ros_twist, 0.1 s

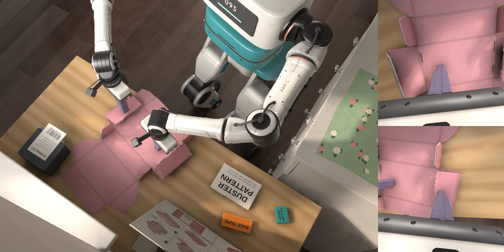R 517 -111 39, 1 20 -98, -1 -98 -20, 0. L 517 74 15, 1 -8 -100, -1 -100 8, 0. Base. Camera 786 476 1338, -28 -27 -92, -73 68 2

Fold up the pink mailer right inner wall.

right_twist: {linear: {x: -0.004, y: -0.058, z: 0.029}, angular: {x: 0.24, y: -0.01, z: 0.01}}
right_gripper: {position: 0.000}
left_twist: {linear: {x: 0.000, y: 0.000, z: 0.000}, angular: {x: 0.00, y: 0.00, z: 0.00}}
left_gripper: {position: 0.000}
cmd_vel: {linear: {x: 0.000, y: 0.000}, angular: {z: 0.00}}
